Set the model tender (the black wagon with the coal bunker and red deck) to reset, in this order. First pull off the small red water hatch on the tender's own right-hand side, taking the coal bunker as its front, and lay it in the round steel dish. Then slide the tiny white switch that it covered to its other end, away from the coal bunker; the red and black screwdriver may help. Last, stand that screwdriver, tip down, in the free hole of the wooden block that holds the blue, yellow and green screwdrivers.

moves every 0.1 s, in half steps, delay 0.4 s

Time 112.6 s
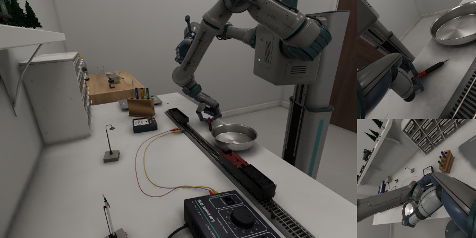C522 R510520487533520408416551481093t515490622i521603619m504605623r487605619l472601598e571499603 L528588454498599489400499505000t519464604i521444603m507468569r492472565l483469557e546474436

hold
hold
hold
hold
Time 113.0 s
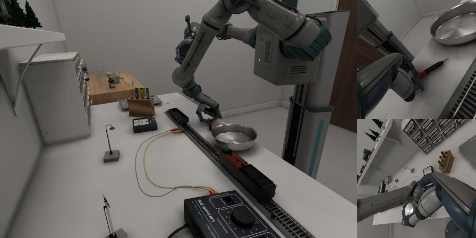C522 R510520487533520408416551481093t515490622i521603619m504605623r487605619l472601598e571499603 L528589454498599489400499505000t519464604i520444603m507468569r492472565l483469557e546474436

Lt499496496i502508495
Lt500491493i503513492m500500501r499499499e496510474
Lt500488491i503515489e490522443
Lr500499498e490532429
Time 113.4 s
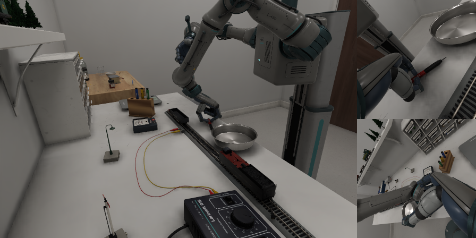C522 R510520487533520408416551481093t515490622i521603619m504605623r487605619l472601598e571499603 L528589454498599489400499505000t519464604i519444603m507468569r492472565l483469557e546474436

Lt500485488i504517488e492538428
L500500498500500498500t500484487r500500498e494546430
Li503514491e495552434
Le498554441
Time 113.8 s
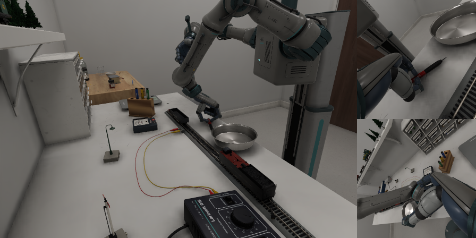C522 R510520487533520408416551482093t515490622i521603619m504605623r487605619l472601598e571499604 L528589454498599490400499505000t519464606i520445602m507468570r492471565l483469557e545478426

L500502500t500482484i503512492e501556447
Le504558451
Lt499490493i501506497r500500499e504546465
L500504500t500501500i500501500r500499500l500500501
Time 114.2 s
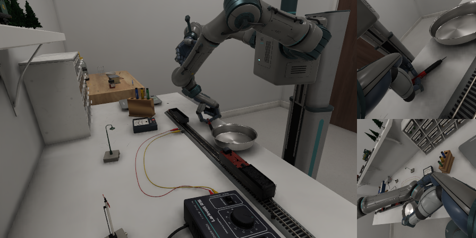C522 R510520487533520408416551482093t515490622i521603619m504605623r487605619l472601598e571499604 L528589454499599490400500505000t519465607i520447601m507468570r492471564l483469557e544489412

Lt500503500i500498501r500500499l500499500
L500506500500500500500t500505501i499496501r500500499l501500500
Lt499509499i498488502m500500503r500500503l500500503
L500502500t497520499i497478502m500498506r499499505l500500504
